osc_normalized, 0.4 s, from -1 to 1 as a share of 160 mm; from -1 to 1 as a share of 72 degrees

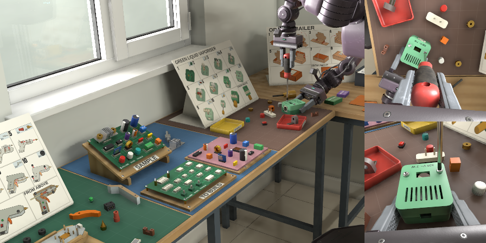R 455 -68 758, 21 87 -45, 97 -23 0, 66. L 485 -41 947, 0 0 -100, 99 13 0, 31. Base. Camera -827 1508 1478, 75 -56 -36, -62 -78 -6

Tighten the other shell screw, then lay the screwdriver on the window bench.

[0.000, 0.000, 0.000, 0.000, 0.000, 0.000, -0.01, 0.021, 0.000, 0.004, 0.001, 0.007, -0.663, 0.60, 0.000, 0.000, 0.000]
